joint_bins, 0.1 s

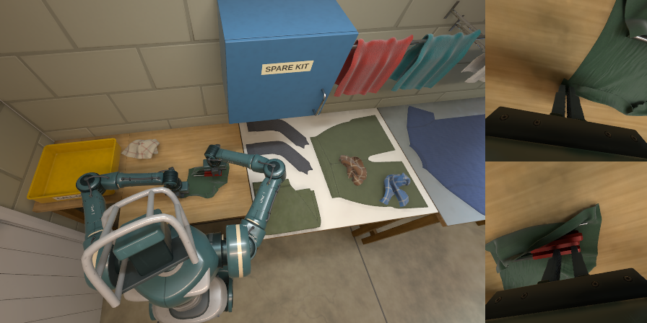R joints 97 33 -107 97 -86 76 -117, 470 -129 26, 0 0 -100, 1 -100 0, 20. L joints 87 27 -97 115 84 -84 90, 362 55 14, 1 1 -100, 1 -100 -1, 5. Torso joints 322. Base. Camera -56 -201 1080, 49 -6 -87, -9 -100 2

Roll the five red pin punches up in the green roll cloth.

128 128 128 128 128 128 128 47 128 129 128 132 127 128 131 18 128 128 128 128
